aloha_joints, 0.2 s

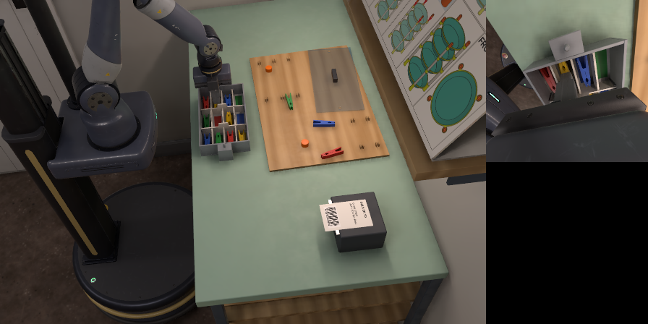R joints -17 29 114 0 36 107, 374 99 869, 0 0 -100, 100 0 0, 0. Torso joints 494. Base. Camera 458 -1029 1922, -1 63 -77, 99 -8 -8
[-0.299, 0.513, 1.994, 0.007, 0.629, 1.868, 0.00, 0.494, 0.000, 0.000, 0.000]

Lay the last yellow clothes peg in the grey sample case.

[-0.296, 0.514, 1.996, 0.000, 0.627, 1.871, 0.01, 0.493, 0.000, 0.000, 0.000]
